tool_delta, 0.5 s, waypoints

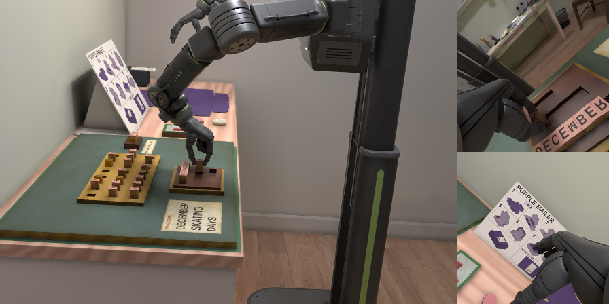R -126 243 2006, 0 100 0, -100 0 0, 81, tips 13 -10 103, 18 89 104, 3 90 105, -11 90 102, -24 88 86. L -46 479 1431, 0 100 0, -100 0 0, 6, tips 13 -26 104, 13 -51 105, 5 -38 53, -8 -36 48, -18 -35 43. Base. Camera 1343, 2 30 95, 100 -6 0

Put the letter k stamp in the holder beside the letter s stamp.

R501500501500500500500 L497500512500500500494t501487496i502511496m500501501r500499499l501501500 B500500500
